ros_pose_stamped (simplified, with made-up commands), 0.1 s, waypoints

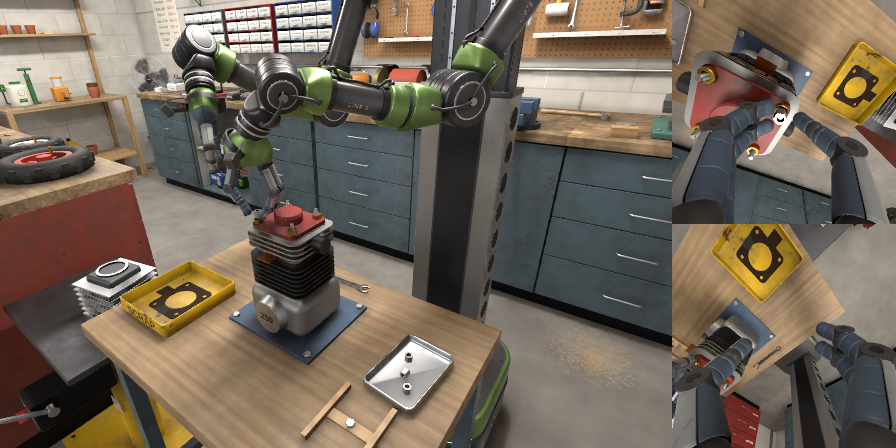R 535 -335 310, 0 0 -100, -59 -81 0, 70, tips 0 -45 145, 12 43 147, -12 43 146. L 588 -147 258, 2 1 -100, 39 -92 0, 20, tips 0 19 145, 12 -18 146, -12 -18 146. Base. Camera 1027 395 549, -70 -56 -44, -61 79 -4
right_pose: {position: {x: 0.5346, y: -0.3349, z: 0.3097}, orientation: {x: -0.950, y: 0.312, z: -0.001, w: 0.001}}
right_gripper: {position: 0.0702}
right_thumb: {thumb_x: 0.0000, thumb_y: -0.0447, thumb_z: 0.1453}
right_index: {index_x: 0.0115, index_y: 0.0428, index_z: 0.1468}
right_middle: {middle_x: -0.0115, middle_y: 0.0426, middle_z: 0.1465}
left_pose: {position: {x: 0.5878, y: -0.1467, z: 0.2578}, orientation: {x: -0.980, y: -0.199, z: -0.009, w: 0.002}}
left_gripper: {position: 0.0197}
left_thumb: {thumb_x: 0.0000, thumb_y: 0.0187, thumb_z: 0.1454}
left_index: {index_x: 0.0115, index_y: -0.0180, index_z: 0.1465}
left_middle: {middle_x: -0.0115, middle_y: -0.0181, middle_z: 0.1462}
base: {forward: 0.0000, left: 0.0000, turn_left: 0.000}

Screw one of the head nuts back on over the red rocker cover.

right_pose: {position: {x: 0.5354, y: -0.3350, z: 0.3096}, orientation: {x: -0.952, y: 0.307, z: -0.001, w: 0.000}}
right_gripper: {position: 0.0712}
right_thumb: {thumb_x: 0.0000, thumb_y: -0.0448, thumb_z: 0.1453}
right_index: {index_x: 0.0115, index_y: 0.0431, index_z: 0.1469}
right_middle: {middle_x: -0.0115, middle_y: 0.0429, middle_z: 0.1465}
left_pose: {position: {x: 0.5869, y: -0.1474, z: 0.2577}, orientation: {x: -0.979, y: -0.202, z: -0.010, w: 0.002}}
left_gripper: {position: 0.0205}
left_thumb: {thumb_x: 0.0000, thumb_y: 0.0188, thumb_z: 0.1454}
left_index: {index_x: 0.0115, index_y: -0.0189, index_z: 0.1464}
left_middle: {middle_x: -0.0115, middle_y: -0.0179, middle_z: 0.1462}
base: {forward: 0.0001, left: -0.0001, turn_left: 0.000}
